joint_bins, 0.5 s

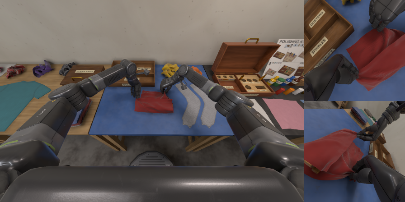R joints 62 21 -68 52 97 -63 -74, 565 -99 32, 8 0 -100, 1 100 0, 0, tips 17 44 125, 21 57 125, 3 50 127, -12 47 122, -27 48 110. L joints 67 20 -75 65 72 -82 33, 505 99 60, -60 1 -80, -79 18 59, 0, tips 14 -42 125, 20 -51 126, 4 -49 125, -12 -47 122, -28 -49 109. Torso joints 362. Base. Head 0 54. Camera 69 0 623, 57 0 -82, 0 -100 0

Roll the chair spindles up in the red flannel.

128 128 128 128 128 128 128 0 128 128 128 128 128 128 128 128 128 128 128 128 128 128 128 129 110 130 84 140 119 104 0 128 128 128 128 128 128 128 128 128 128 128 128 128 128 128 128 128 128 128 128 128
